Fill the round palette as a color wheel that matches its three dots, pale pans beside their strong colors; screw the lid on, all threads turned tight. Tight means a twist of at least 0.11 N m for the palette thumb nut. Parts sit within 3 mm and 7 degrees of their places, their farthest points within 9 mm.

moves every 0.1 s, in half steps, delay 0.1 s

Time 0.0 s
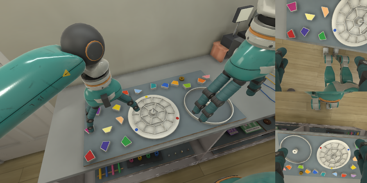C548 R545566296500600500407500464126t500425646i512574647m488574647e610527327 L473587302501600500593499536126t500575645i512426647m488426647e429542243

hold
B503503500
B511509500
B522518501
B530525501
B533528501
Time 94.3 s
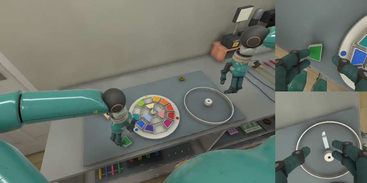C548 R592620356501600499502499400042t500470646i512529647m488529647e653556314 L474634306501600501570499572041t500530646i512471647m488471646e413546272

L496512492497506500500
L500506500
hold
hold
hold
L500506500
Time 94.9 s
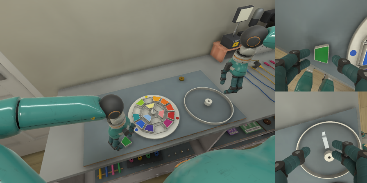C548 R592620357501600499502499400042t500470646i512529647m488529647e653556314 L473636305500600499572500570041t500530646i512471647m488471646e413547272

L500514500
L500522500
L500522500t500497500i500503500m500503500
L500516500t500497499i500502500m500502500
L500508500t500497500i500503500m500503500
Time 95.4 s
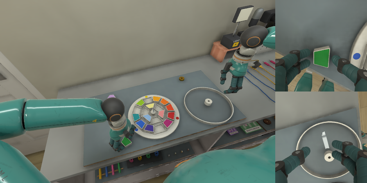C548 R592620357501600499502499400042t500470646i512529647m488529647e653556314 L473641305500600499572500570038t500528645i512473647m488473646e413550274

L500504500t500495500i500505500m500504500
Lm500504500
Lt500495500i500505500m500504500
Lt500495500i500505500m500504500
Lt500501500i500500499m500504500
Lt500497499i500502499m500501500
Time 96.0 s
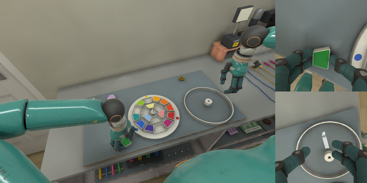C548 R592620357501600499502499400042t500470646i512529647m488529647e653556314 L473641305500600499572500570030t500524646i512477647m488477647e413550274

Lt500493498i500505499m500503499
L502498501t500490496i500507498m500505498
L502494504500494500500t500491497m500506498e506490502
L503486510502484501500t500491497i500508498m500507498
L507470525500462500500
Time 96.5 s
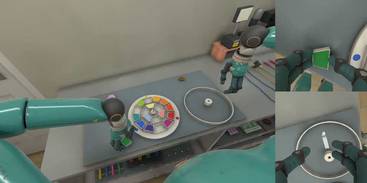C548 R592620357501600499502499400042t500470646i512529647m488529647e653556314 L474640306500600500568500573027t500522645i512477646m488477646e414549274

L511456543500440500500
L515460555500420500500e529472521
L517470562500408500500
L519484563500404500500
L519496563500404500500
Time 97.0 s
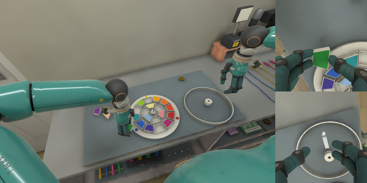C548 R593620357501600499502499400042t500470646i512529647m488529647e653556314 L478631320500600500501500600027t500522645i512478646m488477646e421544280

L518500564500404500500e541494539
L518502564500402500500e544494539
L518500564502402501500e545494537
L518500564502404501500e544496534
L515504558500414500500e542496530
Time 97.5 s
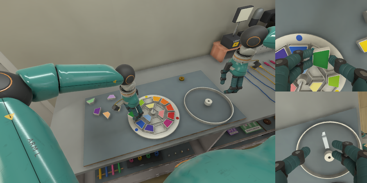C548 R592620357501600499502499400042t500470646i512529647m488529647e653556314 L483631337500600500422500563027t500522645i512478646m488477646e433542291

L515508548501428498500e536500526
L509506531503452500500e523502516
L504506515502474501500
L501504506500490500500
hold
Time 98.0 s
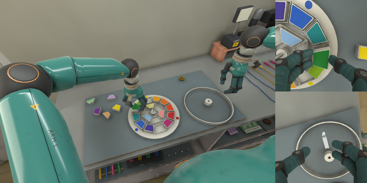C548 R592620357501600499502499400042t500470646i512529647m488529647e653556314 L485633345501600500404500528027t500522645i512478646m488477646e439543295

hold
hold
L500508500500498500500
L500516500
L500522500500498500500
L500522500
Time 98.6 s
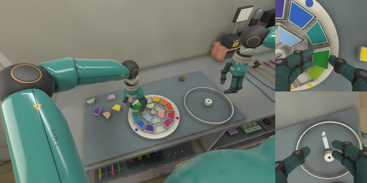C548 R592620357501600499502499400042t500470646i512529647m488529647e653556314 L485636345501600500404501527027t500522645i512478646m488477646e439544296

L498516499
L500508500
hold
L500502500
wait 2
Lt500496499i500504499m500504499
Lt500499500i500500501m500500501
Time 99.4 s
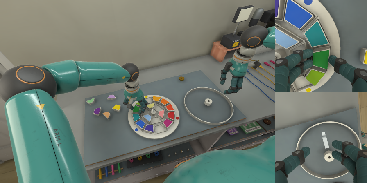C548 R592620357501600499502499400042t500470646i512529647m488529647e653556314 L485638345501600500404501527027t500522645i512478646m488477646e439545296

Lt500501500i500498500m500498500
Lt500502500i500497500m500497500
hold
hold
L500494500
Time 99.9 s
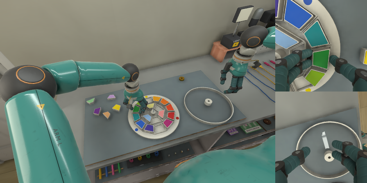C548 R592620357501600499502499400042t500470646i512529647m488529647e653556314 L485638345501600500404501527033t500525645i512475647m488475646e439546296

L500484500m500501500
L496476502500502500500t500501500
L488474503500504500500
L465480511500512500500t500502500m500499500
L433492521500524500500m500499500
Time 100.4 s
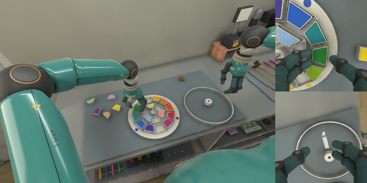C548 R593620357501600499502499400042t500470646i512529647m488529647e653556314 L482633346501600500405501531034t500526645i512475647m488475646e436544294

L403500529500534500500
L384502535500542500500
L376504539502546501500
L373506539502548501500
L371508538502548501500
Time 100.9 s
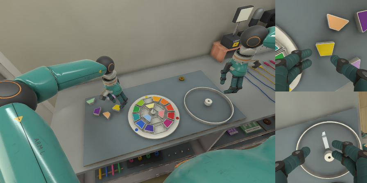C548 R592620357501600499502499400042t500470646i512529647m488529647e653556314 L455633354501600500420501561035t500527645i512475647m488474647e424553289

L371510538500548503500
L380510537500546503500
L395508533500540500500
L422506523500530500500
L455504514502518501500
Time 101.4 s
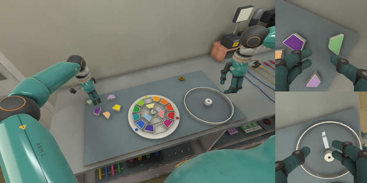C548 R592620357501600499502499400042t500470646i512529647m488529647e653556314 L422635365501600500452501588035t500527645i512475647m488474647e423564291

L481500509502510501500
hold
L500500500
hold
hold
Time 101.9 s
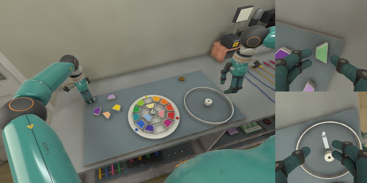C548 R592620357501600499502499400042t500470646i512529647m488529647e653556314 L420636366501600501456500590035t500527645i512475647m488474647e423565292

L500508500
L497518500499498502500
L497524500
L500522500t500497500i500502500m500503500
L500516500t500497499
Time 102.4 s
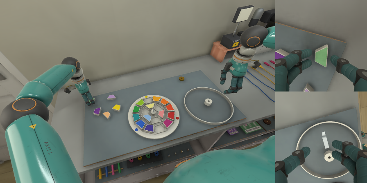C548 R592620357501600499502499400042t500470646i512529647m488529647e653556314 L420640366500600500455500589035t500527645i512475647m488475646e423567292

L500510500t500497500i500503500
Lt500495500i500505500m500505500e503496502
hold
Lt500496500i500505500m500505500
Lt500495500i500505500m500505500
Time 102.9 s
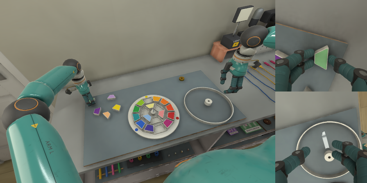C548 R592620357501600499502499400042t500470646i512529647m488529647e653556314 L420641366500600500455500589024t500521645i512480647m488480647e424567293

Lt500499500i500501500m500501500
Lt500496499i500502499m500502499
Lt500493497i500505498m500505498
L500500500t500491497i500506498m500506498
L507494497500498500500m500506498
L520486492500494500500i500507498m500507498
L551468485500486500500t500492497
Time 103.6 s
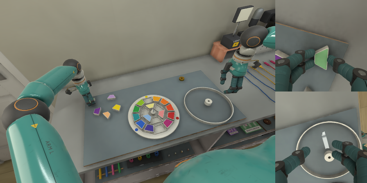C548 R592620357501600499502499400042t500470646i512529647m488529647e653556314 L421640365500600500454500589022t500520645i512481646m488481646e423565292

L581454477500476500500
L607452471500468500500
L622464465500462500500
L626482462500460500500e520452497
L627494461500460497500e529460508
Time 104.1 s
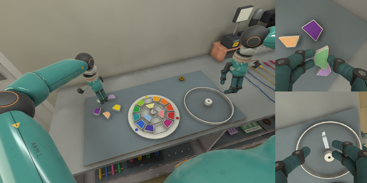C548 R593620357501600499502499400042t500470646i512529647m488529647e653556314 L446630357500600501432499573021t500520645i512481646m488481646e424551288

L629498462500460497500
L629498462498460499500
L629500462498460499500
L625502464500462497500
L607500468500466497500
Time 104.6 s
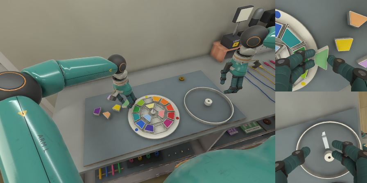C548 R593620357501600499502499400042t500470646i512529647m488529647e653556314 L483630345500600500409500542021t500520645i512481646m488481646e437543294

L586500473500472500500e553476519
R500500500 L553500484500482500500
L526500494498492499500
L508500499
hold
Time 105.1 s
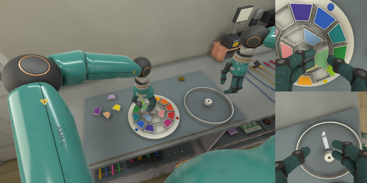C548 R593620357501600499502499400042t500470646i512529647m488529647e653556314 L497630341500600500404500528021t500520645i512481646m488481646e445540297

hold
hold
L499506502
L499514502501500498500
L500522500
L500528500
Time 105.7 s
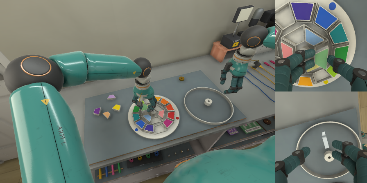C548 R593620357501600499502499400042t500470646i512529647m488529647e653556314 L497632342501600500404501528021t500520645i512481646m488481646e445542297

L500526500
L500520500
L500514500
L498510499
hold
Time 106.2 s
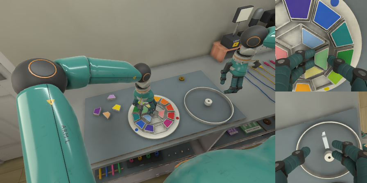C548 R593620357501600499502499400042t500470646i512529647m488529647e653556314 L496637342502600500404502528021t500520645i512481646m488481646e445544299

hold
Lt500494498i500505498m500505498
Lt500498500i500502500m500502500
Lt500501500i500499500m500499500
Lt500502500i500498500m500498500
hold
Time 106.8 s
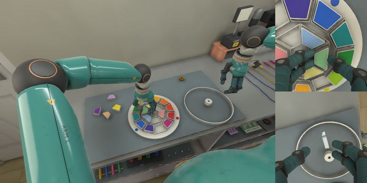C548 R593620357501600499502499400042t500470646i512529647m488529647e653556314 L496637342502600500404502528024t500521645i512480646m488480646e445544299

hold
L500500500
L500490500
L498478499t500501500m500498501
L500466500
